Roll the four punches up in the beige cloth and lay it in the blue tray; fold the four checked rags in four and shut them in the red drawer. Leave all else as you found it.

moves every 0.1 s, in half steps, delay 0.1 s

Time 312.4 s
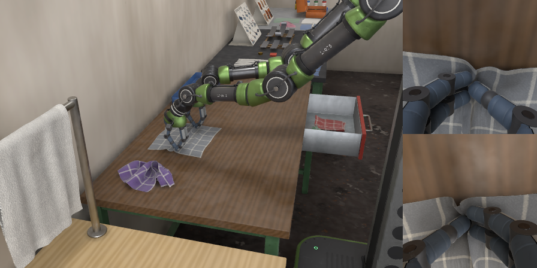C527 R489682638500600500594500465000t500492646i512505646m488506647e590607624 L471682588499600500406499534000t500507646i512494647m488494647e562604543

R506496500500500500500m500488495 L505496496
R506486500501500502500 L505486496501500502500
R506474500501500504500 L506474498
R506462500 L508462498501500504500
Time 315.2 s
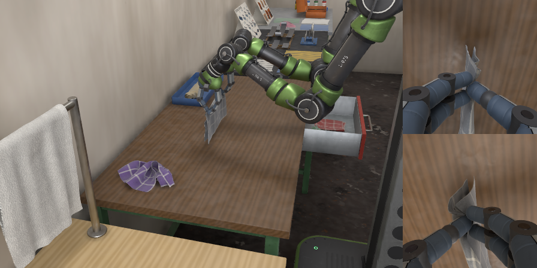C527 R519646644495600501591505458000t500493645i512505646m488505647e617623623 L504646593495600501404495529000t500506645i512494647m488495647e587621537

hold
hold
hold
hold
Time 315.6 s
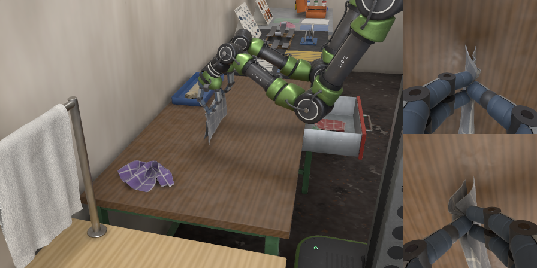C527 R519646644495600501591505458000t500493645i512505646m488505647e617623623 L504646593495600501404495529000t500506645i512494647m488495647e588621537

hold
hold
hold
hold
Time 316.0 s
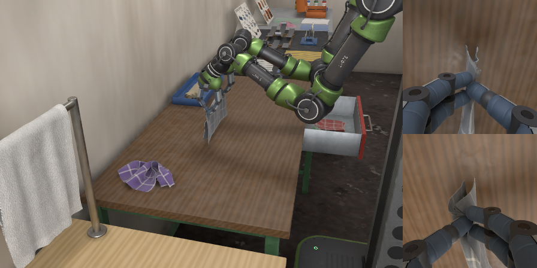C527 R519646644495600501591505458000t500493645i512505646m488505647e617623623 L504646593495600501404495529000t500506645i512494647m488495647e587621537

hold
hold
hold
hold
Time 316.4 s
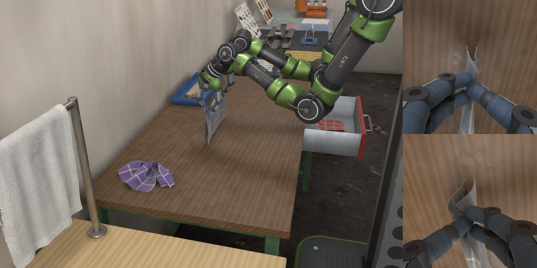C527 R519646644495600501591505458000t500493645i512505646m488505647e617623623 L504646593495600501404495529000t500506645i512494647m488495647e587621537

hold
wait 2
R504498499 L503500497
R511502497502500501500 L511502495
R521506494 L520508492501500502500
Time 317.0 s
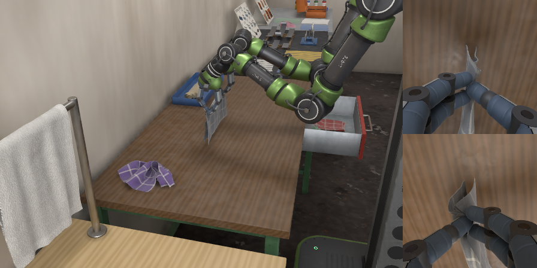C527 R519646644495600501591505458000t500493645i512505646m488505647e617623623 L504646593495600501404495529000t500506645i512494647m488495647e588621537

R536516489501500504500 L536516487501500504500
R548522486502500506500 L549524483502500506500
R556528483503500510500 L555528481503500510500
R559534482503500511500 L559534480503500511500
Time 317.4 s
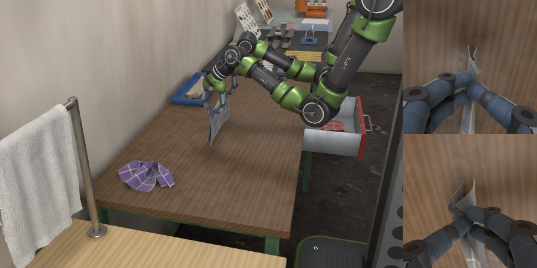C527 R524649642493600502591507458000t500493645i512505646m488505647e622625623 L509649591493600502405493529000t500506645i512494647m488495647e592623534

R559538482505502515500 L557538481505500515500
R556542483505502517500 L557542481505500517500
R554544484506500519500 L555546481506500519500
R554548484506500519500 L553548482506500519500
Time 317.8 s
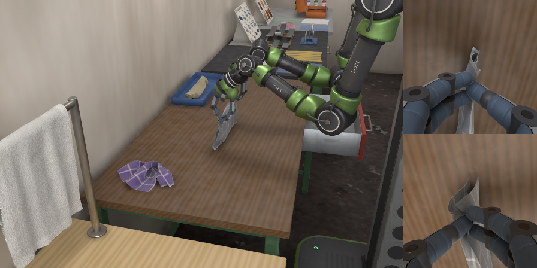C527 R532654640486599504590515458000t500493645i512505646m488505647e636628620 L517654589485599504405485529000t500506645i512494647m488495647e602627527

R554550484506500519500 L551550482506500519500
R554550484506500519500 L552550484506500519500
R552550484506500519500 L552550484506500519500
R550550485506500519500 L552550484506502519500
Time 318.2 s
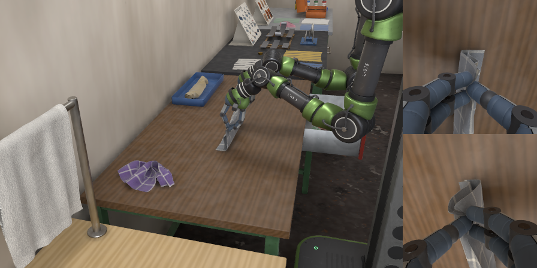C527 R540662638476597507588525459000t500493645i512505646m488505647e651629618 L524662587475597507407474528000t500506645i512494647m488495647e613629518

R550546485506500519500 L549548483506502519500
R550544485506500519500 L550544485506502519500
R550542485505500517500 L549542483505500517500
R550540485505500515500 L550540485504500513500
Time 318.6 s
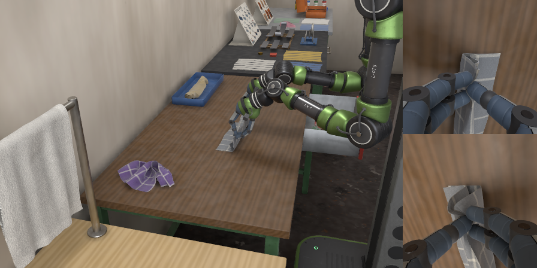C527 R547669635466594510585535459000t500493645i512505646m488505647e665628618 L531669584466593510411464528000t500506645i512494647m488495647e621629509

R548538486504500513500 L547538484503500511500
R548536486503500511500 L545536484503500511500
R546534486503500511500 L545534484503500511500
R544532487503500510500 L544530487505500511500
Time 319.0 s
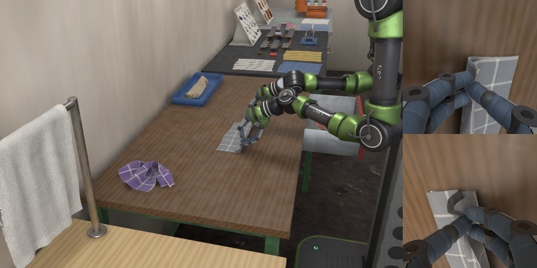C527 R554675633460591512582541460000t500493645i512505646m488505647e676626618 L538675582460591512413458527000t500506645i512494647m488494647e626628502

R538526488503498510500 L540526488
R531520491 L533520490502500508500
R521512494 L519514494501500504500
R511506497501500502500 L511508497
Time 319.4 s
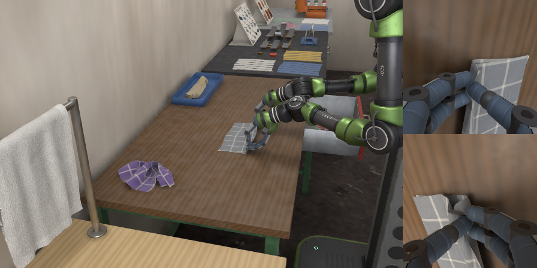C527 R559679632456589513580546461000t500493645i512505646m488505647e683623619 L544679581456589514415454526000t500506645i512494647m488495647e629627496

hold
L501500498
hold
R502500499
hold
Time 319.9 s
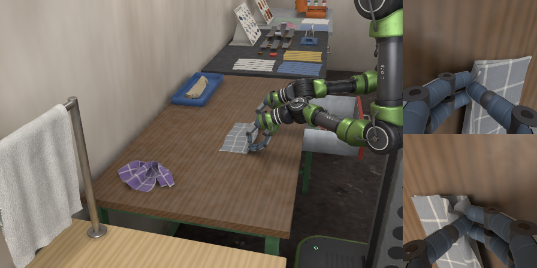C527 R560679631455589513580546461000t500493645i512505646m488505647e684623619 L545680580455588514416453526000t500506645i512494647m488495647e629627495

hold
hold
L499500498
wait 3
Rt500511494i500492496m500491495 Lt500489495i500508496m500510496
Rt500501498i500501499m500500498 Lt500499498i500500498m500500498
Rt500490500i500511500m500510499 Lt500510499i500490499m500490499
Rt500486501i500514501m500514500 Lt500514500i500487500m500487500
Rt500486501i500514501m500514501 Lt500516501i500487501m500486500
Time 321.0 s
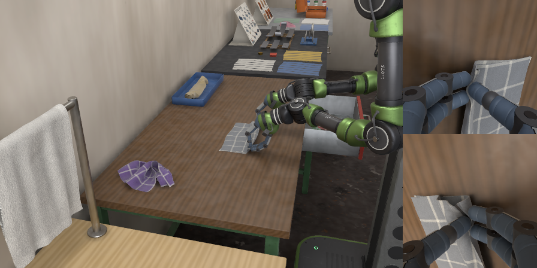C527 R560679632455589513580546461002t500490645i512509646m488509646e684623619 L544680580455588513416453526002t500510644i512490646m488491646e629627495

Rt500492500i500508500m500508500 Lt500508501i500493501m500492501
Rt500498500i500503500m500503500 Lm500497500
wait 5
R508492498499500498500t500493500i500506500m500507500 L508492498499500498500
R514484498498500494500 L513484496498500494500
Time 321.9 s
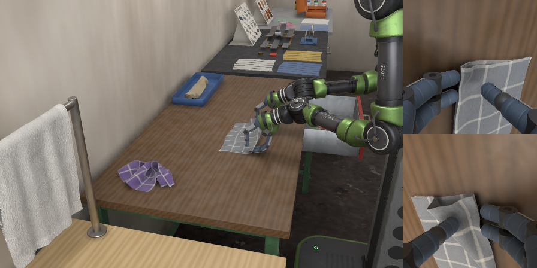C527 R560679632455589513580546461023t500480646i512520647m488519646e684623619 L544680580455588514416453526022t500521646i512481647m488481647e629627495

R522474496497500490500i500506500 L520474492497500490500
R525466494496502487500 L524466491496500487500
R522462496493506483500 L522462489495498483500
R513462496492510481500 L513460488496496480500
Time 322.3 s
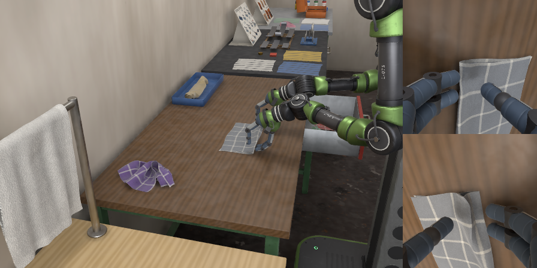C527 R563677631459590512581542460036t500473646i512526647m488526647e685622619 L547677579459590513414457526022t500521646i512481647m488481647e629627494

R504462499488520481500 L498458480496490478500
R496464499485528479500 L484456469497486476500
R490466501483536480500 L472456456497484476500
R485466500483540480500 L465456446496484474500
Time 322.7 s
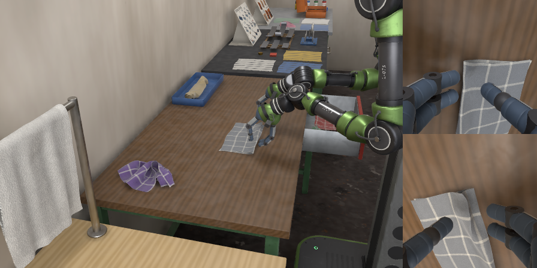C527 R564670631470595510581531449036t500473646i512526647m488526647e680624620 L547670576470595509408468523022t500521646i512481647m488481647e630627497

R484468501483540480500 L461458439497482476500
R481472499483540480500 L456460436497482476500
R480478502483540480500 L456466438497482476500
R480484502485542479500 L455470442497484478500
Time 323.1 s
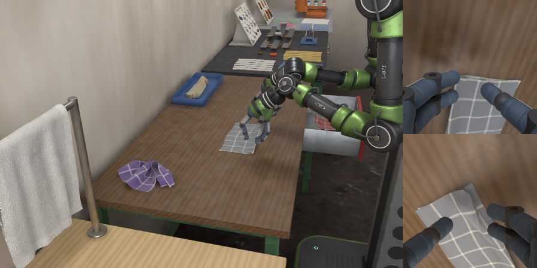C527 R562667631480598507572519433036t500473646i512526647m488526647e671627619 L542664568480598506403480515022t500521646i512481647m488481647e629628501

R482490501487542483500 L460476449497486482500
R483494499488544487500 L461480455496488487500
R482496497489546491500 L463484459497488490500
R482498495491546492500 L463486461498490492500
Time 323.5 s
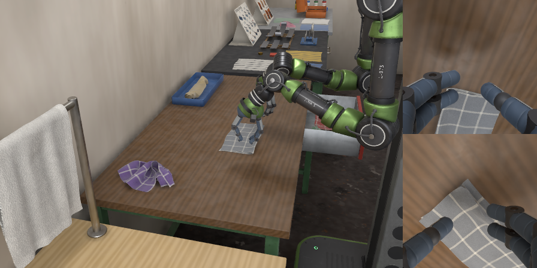C527 R559665631491600502557507418036t500473646i512526647m488526647e659629619 L536661560491599503401490508022t500521646i512481647m488481647e626629507

R482498495492546494500 L464486463498490494500
R481500493492546494500 L462488465498490494500
R481502491492548494500 L461488468498490494500
R478502490492548494500 L460490470498490492500
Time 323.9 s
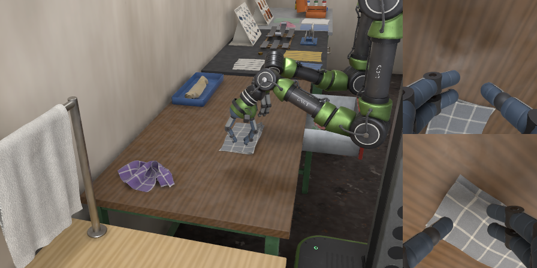C527 R556665631494600499536501407036t500473646i512526647m488526647e650629618 L530659554494600502400494503022t500521646i512481647m488481647e622629511

R478502488492546494500 L460492472498490492500
R478502488492546494500 L461494474498492494500
R482502489492540494500 L466496479498492494500
R484502490494532495500 L472496483
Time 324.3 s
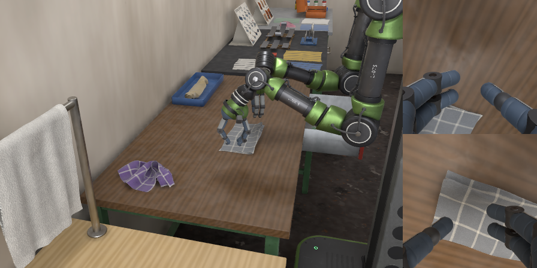C527 R553665629497600496511496401036t500473646i512526647m488526647e641629618 L524658550498600501400498497022t500521646i512481647m488481647e616629514

R492502494495520497500 L483496491
hold
hold
R502498499
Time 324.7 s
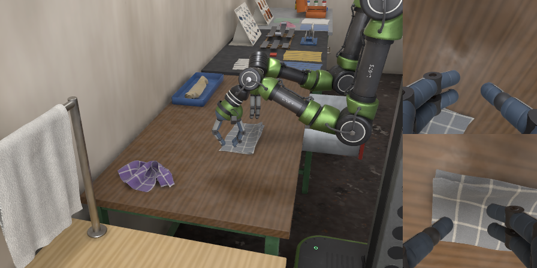C527 R551666628498600493497493400036t500473646i512526647m488526647e636628618 L520657548500600500400500495022t500521646i512481647m488481647e612629515

hold
L502500499
R499500498
R492506486502504499500
R480514468502510499500
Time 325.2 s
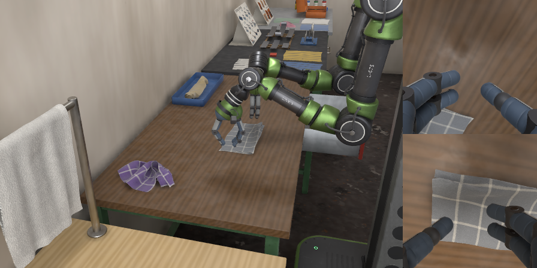C527 R551666628498600493497493400036t500473646i512526647m488526647e636628618 L520657548500600500400500495022t500521646i512481647m488481647e612629515

R465524448504516499500
R454532432506522498500
R449536428506524498500
R452538431507526496500
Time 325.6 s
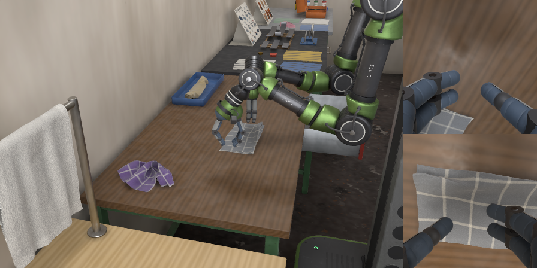C527 R546669622498600495490495401036t500473646i512526647m488526647e630627616 L520657548500600500400500495022t500521646i512481647m488481647e612629515

R462536445505526496500
R473536458506526498500
R486534473504520499500
R494534487504514499500
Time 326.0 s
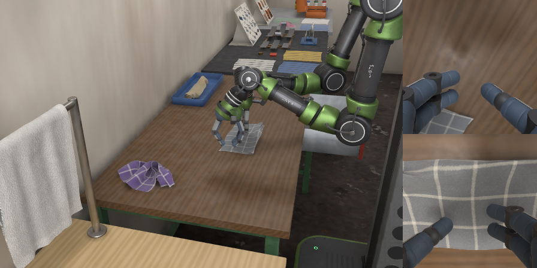C527 R539676612500600499475499403036t500473646i512526647m488526647e619624612 L520657548500600500400500495022t500521646i512481647m488481647e613629515

R498532494
R501530498
R502526499
R502518499
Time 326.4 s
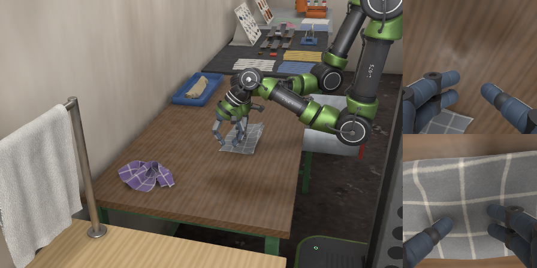C527 R539680611500600500471500404036t500473646i512526647m488526647e618623611 L520657548500600500400500495022t500521646i512481647m488481647e613629515

R502512501
hold
hold
hold
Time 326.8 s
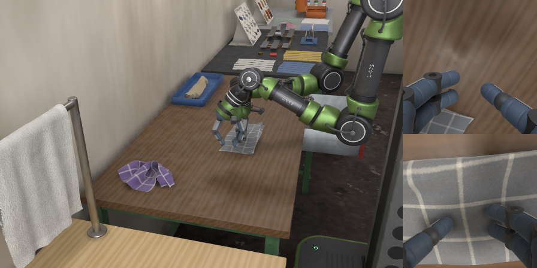C527 R539682610500600500471500404036t500473645i512526646m488526646e618623611 L520657548500600500400500495022t500521646i512481647m488481647e612629515

Rt500504500i500496500m500496500
Rt500505500i500495500
Rm500496500
Rt500505500i500496500m500496500
Rt500505500i500496500m500496500
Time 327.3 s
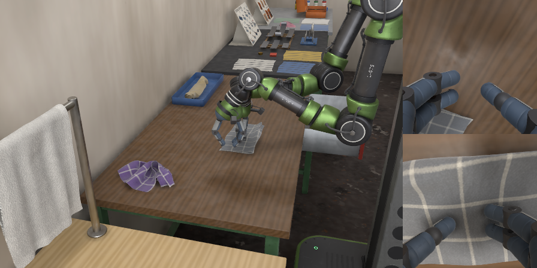C527 R538682610500600500471500404030t500476645i512523646m488523646e618623611 L520657548500600500400500495022t500521646i512481647m488481647e612629515

Ri500496500m500496500
Rt500504500i500496500m500496500
Rt500504500i500496500m500496500
Rt500504500i500496500m500496500
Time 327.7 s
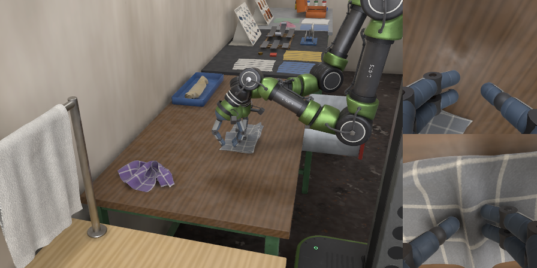C527 R538682611500600500471500404022t500480645i512519646m488519646e618623611 L520657548500600500400500495022t500521646i512481647m488481647e612629515

Rt500504500m500496500
Rt500504501i500496501m500496501
Rt500504501m500496501
Rt500504500i500496500m500496500
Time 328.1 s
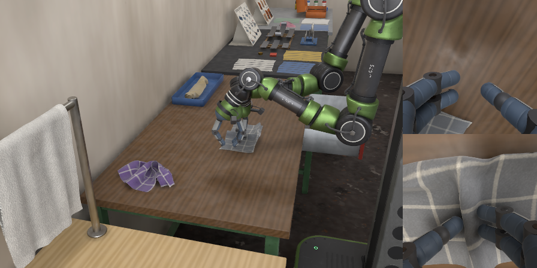C527 R538682611500600500471500404014t500485645i512516646m488515646e618623611 L520657548500600500400500495022t500521646i512481647m488481647e612629515

Rt500505500i500495500m500495500
Rt500505500i500495500m500495500
Ri500495500m500495500
Rt500499500i500495500m500494500
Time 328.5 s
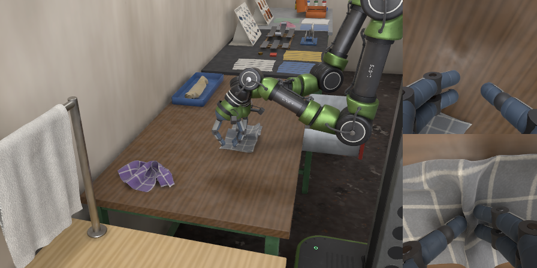C527 R538682611500600500471500404006t500489646i512512647m488511647e618623611 L520657548500600500400500495022t500521646i512481647m488481647e612629515

Ri500494499m500498499
Ri500494499
Ri500494499
Ri500494500
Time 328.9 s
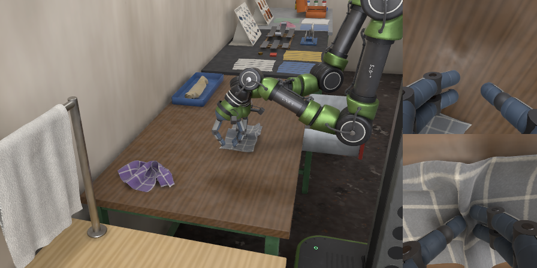C527 R538682610500600500471500404004t500487646i512508647m488510647e618623611 L520657548500600500400500495022t500521646i512481647m488481647e612629515

Rt500503499i500498499m500497499
Rt500507497i500496497m500495498
Rt500510496i500493496m500492497
Rt500510496
Rm500492497
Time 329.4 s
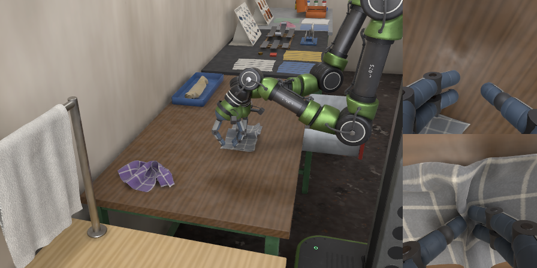C527 R538682610500600500471500404002t500489645i512506646m488510646e618623611 L520657548500600500400500495022t500521646i512481647m488481647e612629515

R502502501498498501500
R502496501498496501500
R503486503498492501500
R503476503498486501500
R505466503496484501500
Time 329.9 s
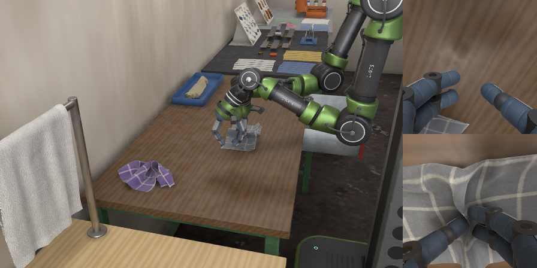C527 R538681611500600499473499404000t500490644i512506646m488509646e618623612 L520657548500600500400500495022t500521646i512481647m488481647e612629515

R505458503496482501500
R505454503496482501500
R504450505496480501500
R504448507496478501500
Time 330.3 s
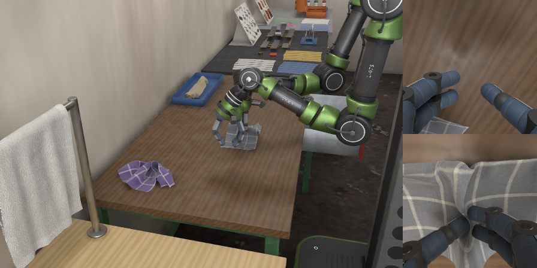C527 R539675611499600497482497402000t500491644i512506646m488508646e620624612 L520657548500600500400500495022t500521646i512481647m488481647e613629515

R507442510499476502500
R510440514499474502500
R511436515499474502500
R512436519499474502500
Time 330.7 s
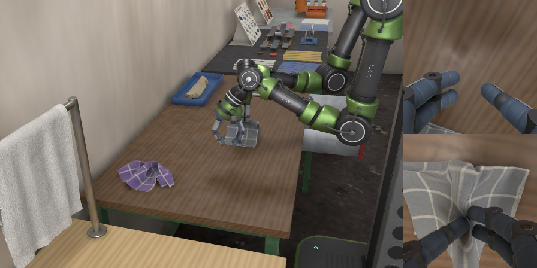C527 R539667612499600496495496400000t500491644i512506646m488508646e623625613 L520657548500600500400500495022t500521646i512481647m488481647e612629515

R515436521498474501500
R518438526500476500500
R524438530500478500500
R528438538502482501500
